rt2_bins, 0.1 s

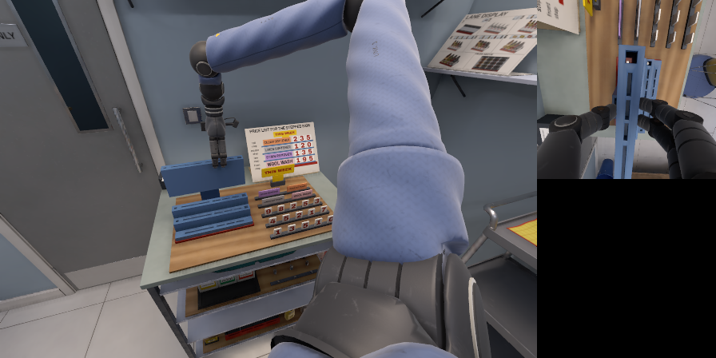R 711 -513 1128, 3 5 -100, -83 56 1, 28, tips 0 -24 176, 15 26 177, -15 26 178. Base. Head -51 33. Camera 111 -78 1515, 52 -65 -55, -78 -62 0

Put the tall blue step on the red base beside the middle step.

0 128 128 121 128 128 128 233 128 128 128 128 128 128 128 128 128 128 128 128 128 128
